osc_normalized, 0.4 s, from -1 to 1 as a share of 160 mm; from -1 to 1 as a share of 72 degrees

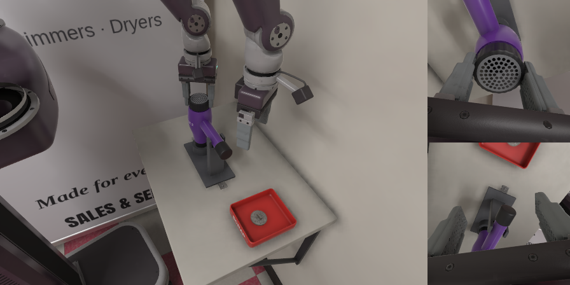R 474 -301 251, -1 0 -100, -92 -39 1, 90. L 474 -84 209, -1 0 -100, -72 69 1, 58. Base. Camera 149 -587 631, 43 57 -70, 80 -60 0

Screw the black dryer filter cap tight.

[-0.001, -0.002, 0.000, 0.000, 0.000, 0.000, -0.92, 0.002, 0.001, -0.007, -0.006, 0.000, -0.587, -0.02, 0.000, 0.000, 0.000]
